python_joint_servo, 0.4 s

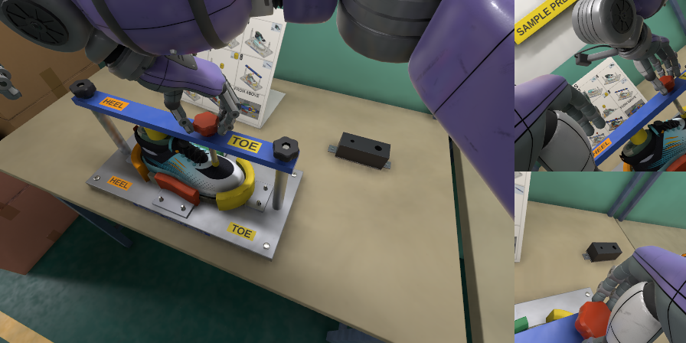R joints 130 -11 -99 77 90 -116 154, 458 85 222, 1 0 -100, 34 -94 1, 39, tips 15 19 124, 22 73 126, 4 72 126, -13 66 121. L joints 141 111 -90 132 111 -57 -13, 370 310 317, 28 -19 -94, -77 54 -34, 55, tips 15 -12 125, 21 -82 126, 4 -82 125, -13 -82 122. Torso joints 422. Base. Head 0 54. Camera 162 0 493, 58 0 -81, 0 -100 0
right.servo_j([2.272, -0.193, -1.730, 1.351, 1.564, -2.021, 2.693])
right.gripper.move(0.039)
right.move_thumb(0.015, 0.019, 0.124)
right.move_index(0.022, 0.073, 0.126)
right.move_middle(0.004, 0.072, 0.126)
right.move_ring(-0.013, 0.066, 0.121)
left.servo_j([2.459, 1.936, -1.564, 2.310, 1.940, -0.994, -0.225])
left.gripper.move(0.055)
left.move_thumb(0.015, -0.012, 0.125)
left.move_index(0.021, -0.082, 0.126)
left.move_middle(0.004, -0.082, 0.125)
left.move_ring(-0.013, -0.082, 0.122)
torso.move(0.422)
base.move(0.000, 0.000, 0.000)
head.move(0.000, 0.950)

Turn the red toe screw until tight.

right.servo_j([2.273, -0.191, -1.730, 1.347, 1.567, -2.020, 2.686])
right.gripper.move(0.046)
right.move_thumb(0.014, 0.015, 0.124)
right.move_index(0.023, 0.078, 0.126)
right.move_middle(0.004, 0.077, 0.125)
right.move_ring(-0.013, 0.072, 0.121)
left.move_index(0.020, -0.083, 0.126)
left.move_ring(-0.013, -0.083, 0.122)
